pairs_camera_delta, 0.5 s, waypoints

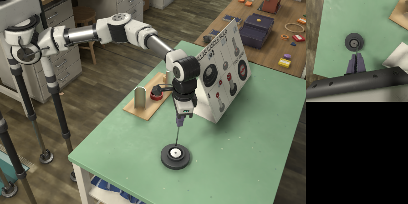R 91 67 1040, -3 73 68, -13 -68 72, 4. Camera 935, 3 -73 -68

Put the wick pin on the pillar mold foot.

position x=+0 y=+9 z=-6 rotation rx=-0.4 ry=+0.1 rz=+0.6 grip=-4
